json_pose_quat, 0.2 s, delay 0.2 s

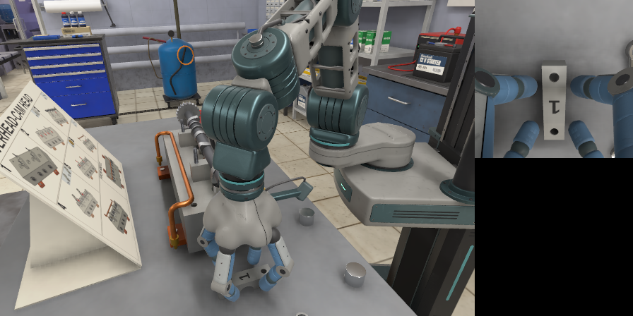R 411 408 32, 0 0 -100, 39 92 0, 55, tips 0 -37 157, 37 0 157, 0 37 157, -37 0 157. Base. Camera 386 738 413, 8 -88 -47, -100 -8 -3
{"arm": {"position": [0.411, 0.408, 0.032], "rotation": [0.001, 0.196, 0.981, 0.000], "gripper": 0.055, "thumb": [0.000, -0.037, 0.157], "index": [0.037, 0.000, 0.157], "middle": [0.000, 0.037, 0.157], "ring": [-0.037, 0.000, 0.157]}, "base": [0.000, 0.000, 0.000]}

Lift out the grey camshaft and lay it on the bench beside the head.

{"arm": {"position": [0.411, 0.408, 0.133], "gripper": 0.036, "thumb": [0.000, -0.035, 0.157], "index": [0.035, 0.000, 0.157], "middle": [0.000, 0.034, 0.157], "ring": [-0.035, 0.000, 0.157]}}
